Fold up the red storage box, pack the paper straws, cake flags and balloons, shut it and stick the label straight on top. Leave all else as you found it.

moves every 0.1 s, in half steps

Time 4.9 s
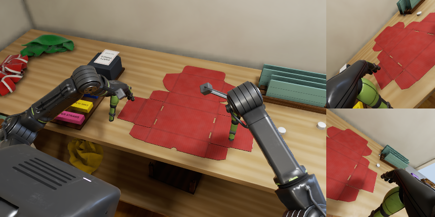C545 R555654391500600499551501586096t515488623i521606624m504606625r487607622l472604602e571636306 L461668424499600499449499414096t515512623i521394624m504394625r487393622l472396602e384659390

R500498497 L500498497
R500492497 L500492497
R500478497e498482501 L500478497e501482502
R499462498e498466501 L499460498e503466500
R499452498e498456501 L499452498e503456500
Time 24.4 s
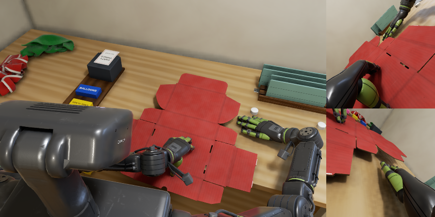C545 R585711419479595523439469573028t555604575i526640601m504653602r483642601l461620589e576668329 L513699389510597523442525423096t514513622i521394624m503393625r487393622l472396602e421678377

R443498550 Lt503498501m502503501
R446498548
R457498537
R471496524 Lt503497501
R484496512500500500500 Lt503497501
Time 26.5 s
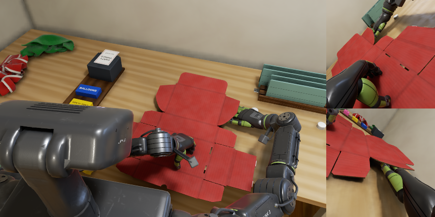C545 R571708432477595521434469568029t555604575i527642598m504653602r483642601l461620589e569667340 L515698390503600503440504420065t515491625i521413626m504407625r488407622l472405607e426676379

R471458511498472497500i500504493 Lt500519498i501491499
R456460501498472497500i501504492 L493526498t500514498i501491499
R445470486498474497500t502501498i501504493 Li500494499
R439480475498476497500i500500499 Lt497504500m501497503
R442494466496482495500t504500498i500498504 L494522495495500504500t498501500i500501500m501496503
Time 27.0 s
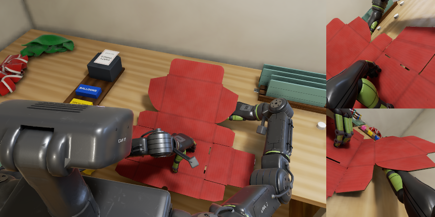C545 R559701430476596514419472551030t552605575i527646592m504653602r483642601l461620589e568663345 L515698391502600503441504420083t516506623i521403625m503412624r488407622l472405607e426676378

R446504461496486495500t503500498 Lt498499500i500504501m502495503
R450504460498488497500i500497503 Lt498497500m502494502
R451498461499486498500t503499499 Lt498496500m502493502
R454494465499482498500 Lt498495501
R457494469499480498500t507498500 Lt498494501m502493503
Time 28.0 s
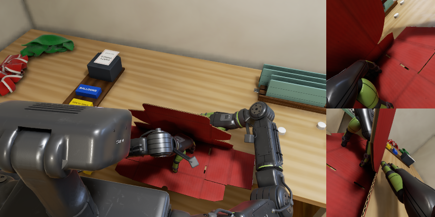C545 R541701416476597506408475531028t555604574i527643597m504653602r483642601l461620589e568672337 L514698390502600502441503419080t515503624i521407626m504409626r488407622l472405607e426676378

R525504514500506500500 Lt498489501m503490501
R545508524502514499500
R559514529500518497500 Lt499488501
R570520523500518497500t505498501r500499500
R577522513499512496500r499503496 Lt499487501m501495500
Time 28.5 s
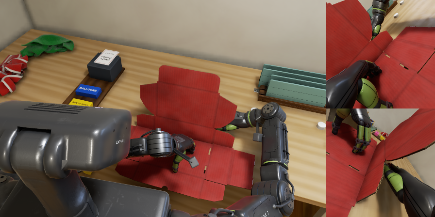C545 R555705421478597509413476543031t560602574i527643597m504653602r483640603l461620589e569668339 L514698390502600502441503419080t515502624i521407626m505406626r488407622l472405607e426676378

R591510495497506492500t502499501
R598498477494500489500t500500501 Lt499486501
R596494468496500488500 Lt500486501m501497501
R582494466497500490500 Lt500485501
R564496465497504492500t498501500r500503496l499502497 Lm501498501
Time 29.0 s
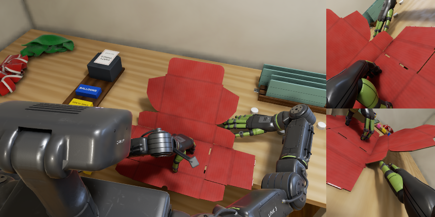C545 R579705414486599506412485545031t560602575i527643597m504653602r482642601l461620589e574660340 L514698390501600501441502420080t514502624i521407626m504405625r488407622l472405607e427676378

R545498464496508495500t499501500 Lt501484501
R530502470498508497500t496502500e524502465 Lm500499501
R517502480 Lt501483501
R506500491500502500500t500500499 Lm500500501
Lt502482501m501501501
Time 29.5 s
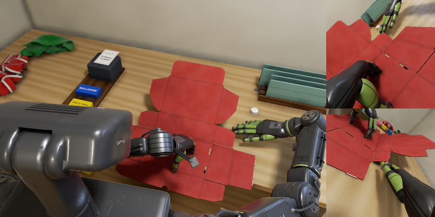C545 R586705408488599505414487549029t557603574i527643597m504653602r483642601l460620589e579660333 L514698389501600501440502420080t514501624i521407626m504405625r488407622l472405607e426676378

Rt499500500
R500498503 Lt502481501m501502501
hold
L498500501500500500500t502481501m501503502
Lt502482501m501504502
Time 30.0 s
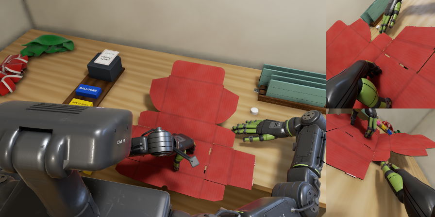C545 R586705408488599505414487549029t555604575i527643597m504653602r483642601l460620589e579660333 L514698390501600501440501420067t515489625i521407626m505406626r488407622l472405607e427675379

Lt502489500
Lt501495500m500501499
Lt501498500m499501499
L499498498t501502500
Lt501504500m499500499
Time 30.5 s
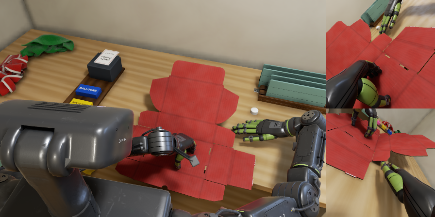C545 R586705409488599505414487549029t555604575i527643597m504653602r483642601l460620589e579660333 L515698390501600501440502420064t516487625i521407626m504408626r488407622l472405607e427675379

Lt501507500
L496498498t499509500m500499500
Lt499510499
Lt499507499
hold
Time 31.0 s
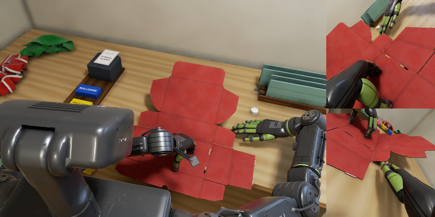C545 R586705409488599505414487549029t555604575i527643597m504653602r483642601l460620589e579660333 L515698390501600501440502420076t515499624i521407626m504407625r488407622l472405607e427675379

Lt500501500
R495496494 L497506500t500502500i500498500m500498500r500498500l500499500
R488494487500502500500 L494520499
R479490476500504500500 L492524499498500501500
R474488465500506500500 L492524499
R469482458500506500500i500500499 Lm500498501
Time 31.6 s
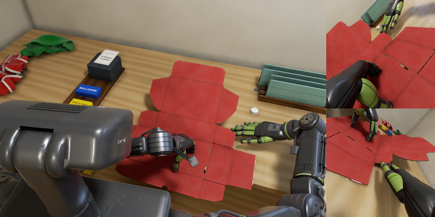C545 R582703404488599505415487551029t555604575i526643598m504653602r483642601l460620588e581663325 L515698390502600501440502420078t515500624i521406626m504407624r488405622l472405607e426676378

R466476458500508500500i500501499
R466472458500510500500 Lm500497501
R466472461498512501500 Lt499501500
R463474463498512501500i501500500
R459478465500512500500i502500499 Lt499502500m500496502
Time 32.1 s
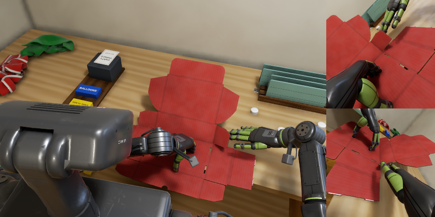C545 R574697393489599506421488560029t555604575i525643597m504653602r483642601l460621588e586664307 L515698390502600501440502420078t515500624i521406626m504407624r488405622l472406607e426676378

R455482469500510500500l500502497
R449484475500510500500
R446488485501510502500i502502499r500499500 Lm501495501
R445492496500510503500r500503496
R446494505498508501500 Lt499503500
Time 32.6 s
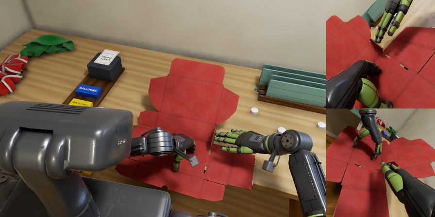C545 R560693387490599507428488568030t555604575i527644596m504653603r483640603l461620588e588663298 L515698390502600501440502420078t515500625i521406626m504407625r488405622l472406607e426676378

R450498513500506500500i500500499 Lm500495501
R460498513i499501499m501501499 Lm500494501
R476498508 Lt498504499
R502496496500498500500m501501499
R530490480500494500500
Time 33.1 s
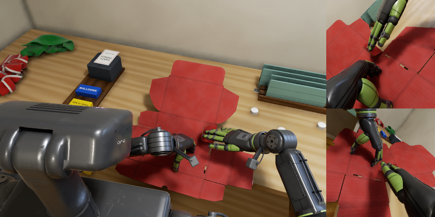C545 R553693389490599507429488570031t555604575i527645595m504654602r483642601l461620588e587665299 L515698390502600501440502420078t515500625i521406626m504407625r488405622l472406607e426676378

R555484464501492502500 Lt498504499m500493501
R572480449501488502500m501500500
R561484435501484502500 L494522499t498505500
R532494422502482503500m500499500 L493518500t498505500
R496508414504482505500m499500500 L493512500m500492501
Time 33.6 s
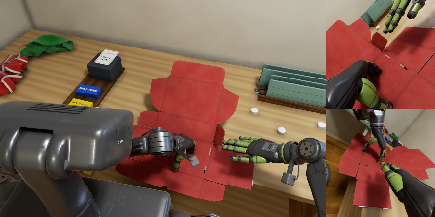C545 R567689373487599508422484560030t555604575i527645595m505653602r483642601l461620588e590656285 L515698390501600501440502420080t515502625i521406626m504406625r488405622l472406607e426676378

R471516404502482506500 L493504500m500493500
R456522398502482506500 L496498501t501494501i500502500m500501500
R450524400502482506500 L500492503t502482502i499508501m500507500
R440528410502484506500 L505490506498498501500t502468500i499514501m500512500
R428536424502490506500 L513490510t502467497i499516500m500510499
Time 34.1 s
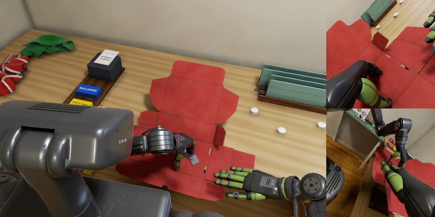C545 R556695348479597510414477546031t555604575i527645595m504654601r483642601l461621588e578667264 L515697390501600500441501419059t515486626i521414627m504410626r488405622l472406607e427675379

R418542436502496506500 L521494512500498500500t500514499i500492499m500496500e522482506
R411546447501498504500 L526498515500496500500i501486499e525470514
R412548456501498504500 L526502518498494501500t499525499e524468515
R418550464502500506500 L525504516e523474510
R432552479505500506500 L517510512t500503499e515482506
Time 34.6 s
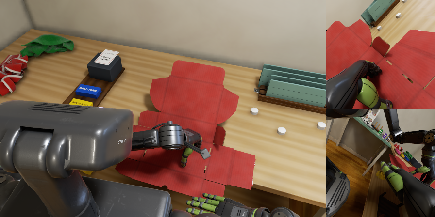C545 R534708334474596511415472544031t555604575i527645595m504654601r483642601l461621588e560674248 L521697395500600500444499417078t515499625i521406626m504406626r488405622l472406607e433669381

R451554494505500506500 L509516506500498500500e505490504
R469550505502500506500r500499500 L501520502e501494504
R480540510502500506500r499503496 L500524500m500497500e496496505
R490524507 Lm500496501e495498504
R496510505 L497524500m501495501
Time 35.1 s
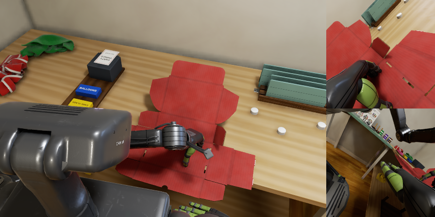C545 R525719334470594514416467543031t555604575i527645595m504654601r483641602l461621588e553679247 L523698395500600500444501417079t514502624i521406626m503409624r488405622l472406607e434665383

Lm501494502
Rr500503496 Lm501493502
Lm501492502
Lt501498501m502491502
R501498504 Lm502490501
R502500506 Lt502498501
R503500508 Lm502490501
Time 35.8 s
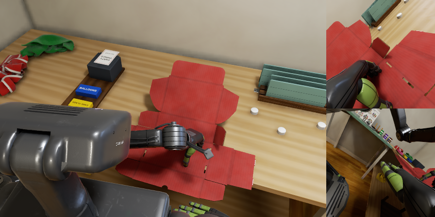C545 R525719334470594514416467543031t555604575i527645595m504654601r483642601l461621588e554679248 L523698395500600501445501417079t514501625i521406626m504408625r488405622l472406607e434665384

hold
Rl499502497 Lm501491501
hold
Lt503498500
R500500510500502500500l500502497
R503500520
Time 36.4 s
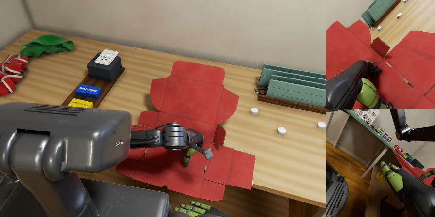C545 R525720335470594514416467544031t555604575i527645595m504654601r483642601l460621588e554679248 L523698395500600501444501417080t514501624i521406626m504405625r488405622l472406607e434665384

R503494530499504498500 Lm501492502
R505486536499506498500
R505470531499504496500
R506452521497502492500l498502497 Lt504498500
R507442520494502492500
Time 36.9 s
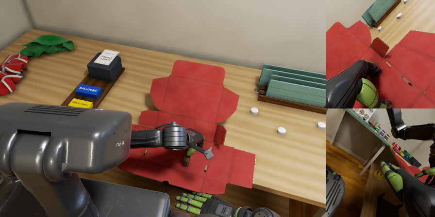C545 R527713342474596514416471547031t555604575i527645595m504654602r483642601l463619590e558680253 L523698396500600501444501417079t514498624i521406626m504402626r488405622l472406607e434665384

R509440526494500492500 Lt504501500m501496500
R512444536495500494500l496504495
R514452542l496504494 Lt504502501m500497501
R515462546l497504494 Lt505502501m500498501
R516474548l498503494
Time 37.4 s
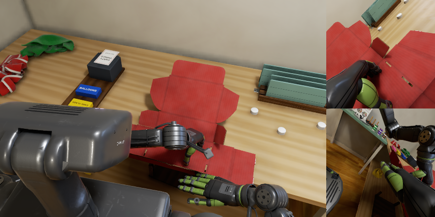C545 R531701351478597511415476547031t555604575i527645595m504654601r483642601l462620589e570678265 L523698396500600501444501417079t514499625i521406626m504403626r488405622l472406607e434665384

R514484542l497504493 Lt505503500m500498501
R511492532502500499500l496505492 Lm500499501
R504498515l495505491
R498502497l495505490 Lt505504500
R494508475l494505490 Lt505504499m501500500
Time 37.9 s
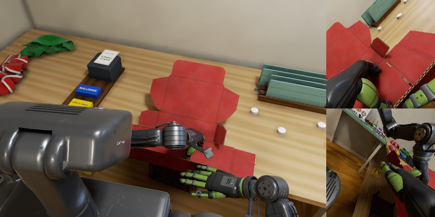C545 R532700354479597511415476547031t555604575i527645595m504654601r483642601l460624583e573678271 L523698396500600501444501417079t514499625i521406626m504404626r488405622l472406607e434665384

R490516453l495505489
R505518446499502498500l496503493 Lt505504499
R533518453498504497500 Lm500501501
R561516465495504496500l499500500 Lt505504500
R578516474495504496500l500499501
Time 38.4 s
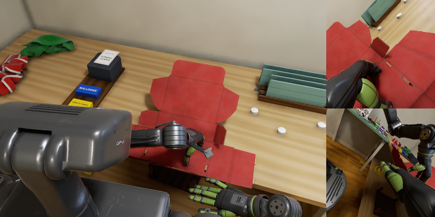C545 R540705342481598510415478549031t555604575i527645595m504654601r483642601l457628576e567676257 L523698396500600501444501417080t515500624i521406626m505404625r488405622l472406607e434665384

R580512483495504494500l500499502 Lm499502501
R576506488l501499503
R564492502496502495500l501499503 Lm500502502
R550478520l501499503 Lm500503502
R532468536l501499503
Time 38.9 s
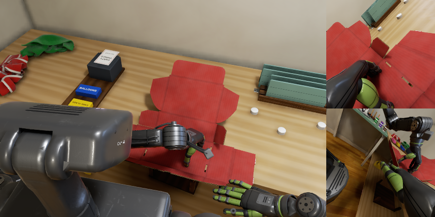C545 R558703343484598509416482551031t555604575i527645595m504654602r483642601l458626580e571672258 L523698396501600501444501417083t517503624i521406626m504404625r488405622l472406607e433665384

R515464544 Lt502501500
R500464547r499503495l501498504 Lm500504501
R486466548r498504494l501497504
R471474541r498504494l501498503 Lt501499501
R457482532r499500500 Lt500499501m501505502
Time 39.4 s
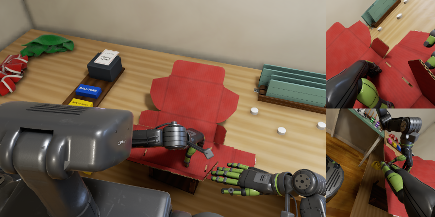C545 R555695354485599508416483551030t555604575i527645595m505652603r482643601l460623585e580668269 L523698396501600501444501417083t517503624i521406626m503404625r488405622l472406607e433665384

R451490521r500499500
R454496512 Lt499498500
R470496503r500504495
R491492494500500500500m501502498 Lt498497500m501505501
R517484480499504498500
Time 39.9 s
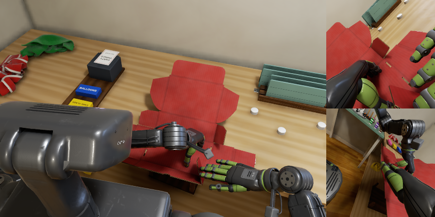C545 R548693355485599508416483552031t555604575i527645595m504654602r483642602l460623585e581667271 L523698396501600501444502417083t517503624i521406626m504404625r488405622l472406607e433665384

R543476461499510498500 Lt498496500m501506501
R561484442500516500500m501500499 Lt497496500
R572504429504520505500 Lt497495500
R569530426506522508500m500499500 Lt497494500m501507501
R560556430508524511500m500500501 Lt496494501
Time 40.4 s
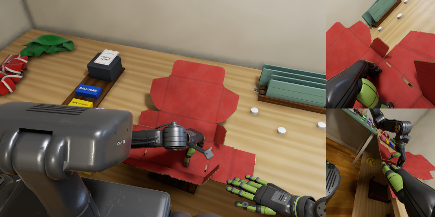C545 R565694339483597515427477564031t555604575i527645595m505654601r483642601l460623585e568673255 L523698396501600501445502417083t517503624i521406626m504404625r488405622l472406607e433665384

R544562445507520510500
R529554461506516508500 Lt496494501m501508501
R514534479 Lm502509501
R505514494500504500500m500500499 Lt496493501
Lm502510501
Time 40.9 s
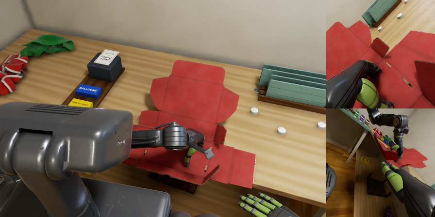C545 R570704331479596521435470570031t555604575i527645595m505654602r483642601l460623585e556678248 L523698396501600501445501417082t516502624i521406626m504404625r488405622l472406607e434665384

Rm499500500
Lt495494500i500498500m501508501r500498500l500497499
R499510508501500502500m500499501 L493520498t495495500m501507501
R496524515502500503500 L492512499e495494504
R495540524504502505500 L486502501t495496500m501507501e486480515
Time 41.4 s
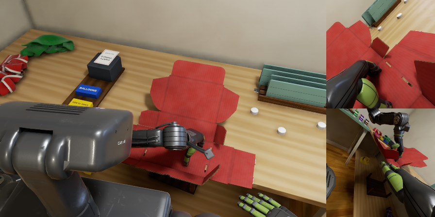C545 R570707332478595522436469570030t555604575i527645595m504653602r483642601l460623585e555679249 L523698395500600501445501417081t513500624i521404626m505404625r488404622l472403606e433664384

R493552530504504505500r500499500 L474492505e477480520
R489552528504504505500r500503496 L447486512t502503500m500504500e454492519
R486540525 L417488519t504504500m499498500e424500519
R486528525 L406498520t504504500m499494499e411504514
R488520524 L416506518m499494499e420514502
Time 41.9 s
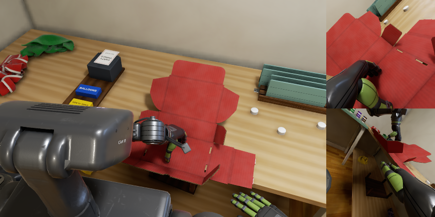C545 R567719341476594524438466571030t555604575i527645595m505653602r483642601l460623585e553685254 L505697399500600500444500417081t515502624i521404626m504407626r488404622l472403606e418662389

R492512526 L442514513e445520493
R494504529 L472522506t500501500m500498500e471520491
R495496526 L491520502
R496486518 L494522502
R497472512 L494524502m499499501
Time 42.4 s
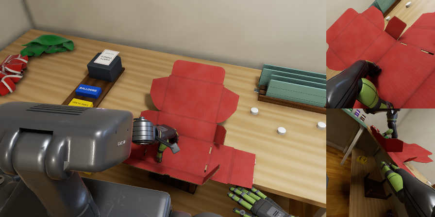C545 R566719346476594524438466571030t555604575i527645595m505653602r483642601l460623585e555686258 L500698401501600500444501417083t515503624i521404626m505405624r488404622l472403606e410665388

R500458507
R509450508499498498500l500500499 Lm499498501
R520446513496494495500
R524438522494492495500l500500499
R520430527492488493500m497502498l500500501 Lm498498502
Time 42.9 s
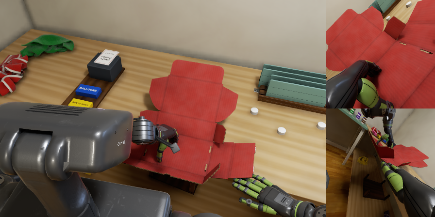C545 R570705349478596520433470568029t555604575i527645595m507651605r483642601l460623584e563682261 L500698401500600500444500417083t516502625i521404626m504404624r488404622l472403606e410665388

R509420533491486492500m496503497l500500501e570454537 Lm499498502
R493418538492484493500m497503496e568450541
R473422540495484496500m498504496 Lm499497502
R457434542496486495500m499504496 Lt499501500
R441446544498488497500m500503496
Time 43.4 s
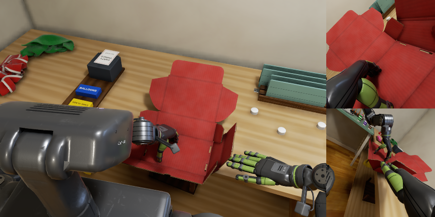C545 R565685359483598512423479560031t555604575i527645595m503654602r483642601l460623586e580670273 L500698401501600501444501417083t515502625i521404626m503405626r488404622l472403606e410665387

R431458544498490497500m500501499 Lm500496501
R427472539496494495500m501499501r500499500
R426486538496496495500m501503495r500503496
R431500531495498494500 L494526499t498501499
R435512526493500490500r499505494 Lm500496501
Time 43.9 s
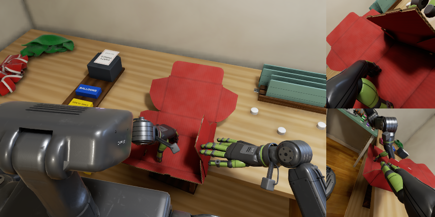C545 R546681368488599506419487557031t555604575i527645595m504654601r483642602l460623586e588662284 L500698401501600501444501417083t515502624i521404626m504404625r488404622l472403606e410665387

R444524522490500487500m501502497 Lm500495501
R460532517488500484500m501503497 Lt498501500
R476532511490500483500m501503497r500499500
R489526506492500486500m500501499r500503496 Lt498502500
R501506502m499499502
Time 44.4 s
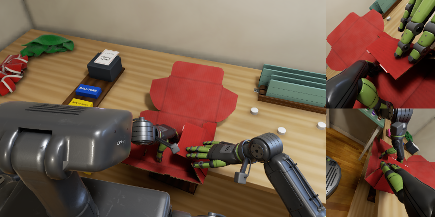C545 R539688370501600499418501558034t555604575i527645595m506659594r483643601l460623586e589661295 L500698401501600501444501417083t515502624i521404626m504404625r488404622l472403606e410665387

R512486496498500501500m499495506
R528472491502500506500m498495506r499503496 Lm500495501
R548462484504500509500
R568464477506500511500m499496504r500499501e504474445
R584472472507500510500m500497504r500502497e491502444 Lm500494501
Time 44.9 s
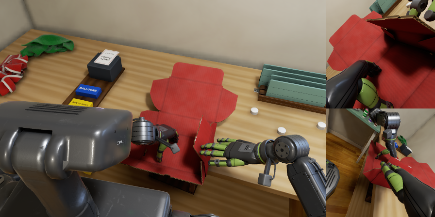C545 R551680366493600504419492557031t555604575i527645595m503654601r483641602l460623586e591655286 L500698401501600501444501417083t515502624i521404626m504404625r488404622l472403606e410665387

R592490469507498510500m501497504r500499500
R595508470506498508500m501497504r500504495
R583516474505500506500m501499501 Lt497503500
R563514481502500506500m500502499
R539508489m500502498 Lm501493501
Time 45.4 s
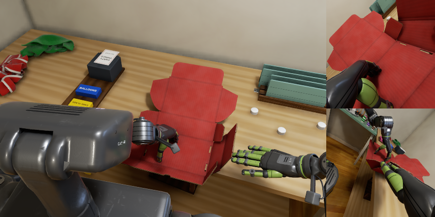C545 R571682359485598509419482556031t555604575i527645595m504653603r483642602l460623586e585663277 L500698401501600501444501417083t515502625i521404626m504404625r488404622l472403606e410665388

R515504496500500500500m500501499 Lm501493500
R503500500m500502497 Lt500498500i500502500m500499500
Rm500503496 Lt500491501i500505501m500502500
Lt500485501i499507501m500504500
R509496508 L494514499498500501500t500488502i500504501m500502501r500498500l500499500
